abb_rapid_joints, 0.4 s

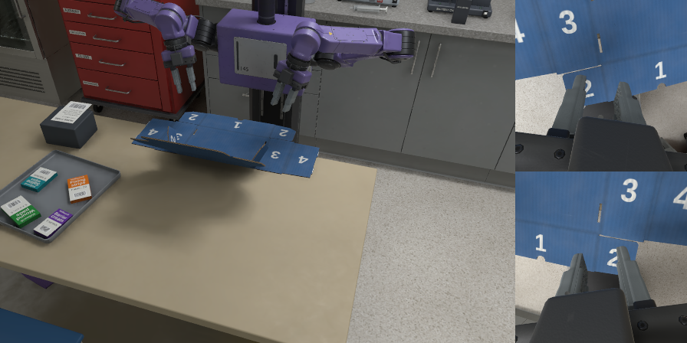R joints 138 51 70 112 -33 -92 67, 463 -138 981, 23 26 -94, 33 -93 -18, 34. L joints 136 57 72 113 -32 -96 65, 461 171 979, 23 -26 -94, -34 -92 18, 34. Torso joints 561. Base. Camera 1616 462 1716, -73 -23 -64, -30 95 0
T_ROB_R: MoveAbsJ [137.5,51.4,70.2,111.5,-32.6,-91.9,66.7], vmax, fine, tool0;
T_ROB_R: g_MoveTo 34.3;
T_ROB_L: MoveAbsJ [136.0,57.4,71.7,112.6,-32.4,-96.0,64.7], vmax, fine, tool0;
T_ROB_L: g_MoveTo 33.5;
Set_torso [561.3];
Set_base [0.0,0.0,0.0];

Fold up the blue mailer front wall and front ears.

T_ROB_R: MoveAbsJ [133.8,72.9,70.1,122.1,-33.0,-77.1,60.9], vmax, fine, tool0;
T_ROB_L: MoveAbsJ [132.8,78.8,71.5,121.9,-31.1,-82.4,58.8], vmax, fine, tool0;
